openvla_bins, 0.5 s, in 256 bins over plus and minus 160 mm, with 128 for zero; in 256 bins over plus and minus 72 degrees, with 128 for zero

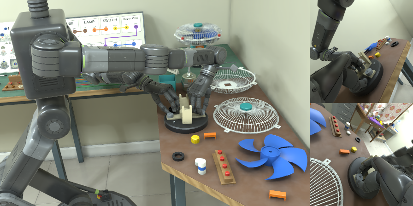R 183 28 1282, 7 88 46, -70 37 -61, 17, tips 15 30 124, 24 61 125, 6 62 125, -10 43 56, -22 42 51. L 64 26 1301, 51 86 7, -62 31 72, 29, tips 15 -25 124, 24 -69 125, 6 -69 126, -10 -40 66, -21 -39 60. Camera 688, -7 -88 -47

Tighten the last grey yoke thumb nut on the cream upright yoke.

128 128 128 125 83 103 62 127 113 132 129 136 130 128 134 129 128 128 128 128 128 128 128 128 128 128 128 128 120 128 128 128 128 128 128 128 128 128 128 128 128 128 128 128
